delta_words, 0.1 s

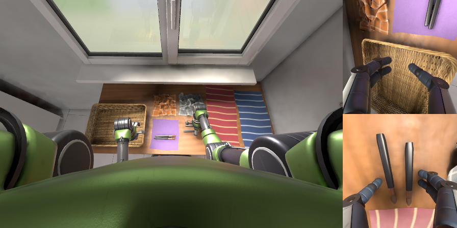R 186 1009 268, 0 100 0, 2 0 100, 77, tips 0 -48 146, 12 47 147, -12 47 146. L -236 867 223, 4 89 45, 1 45 -89, 36, tips 0 27 146, 12 -26 146, -12 -26 146. Base. Head 0 69. Camera 1027, 0 93 36, 100 0 0

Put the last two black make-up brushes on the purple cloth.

R right 0 close 11t500508500i500491500m500491500 L right 0 open 1t500500500i500500500m500500500 B500500500
